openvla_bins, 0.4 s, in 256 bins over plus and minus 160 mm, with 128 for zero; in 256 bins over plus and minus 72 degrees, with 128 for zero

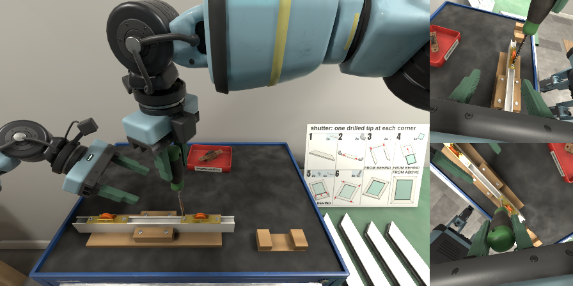R -74 42 351, 0 79 62, 50 -53 68, 34. L -172 91 432, 82 45 35, -1 63 -78, 70. Base. Head 0 38. Camera 480, 0 -79 -61

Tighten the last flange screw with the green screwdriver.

128 128 127 128 55 72 3 128 128 128 128 128 128 162 128 128 128 128 128
